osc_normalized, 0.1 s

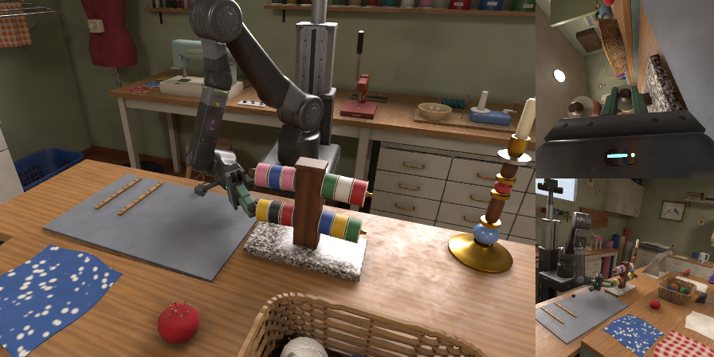R 526 -8 88, 74 67 -8, -17 7 -98, 23. Base. Camera 1212 255 570, -84 -27 -48, -31 95 0

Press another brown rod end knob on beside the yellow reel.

[0.005, 0.013, 0.000, 0.000, 0.000, 0.000, 1.00, 0.000, 0.000, 0.000]
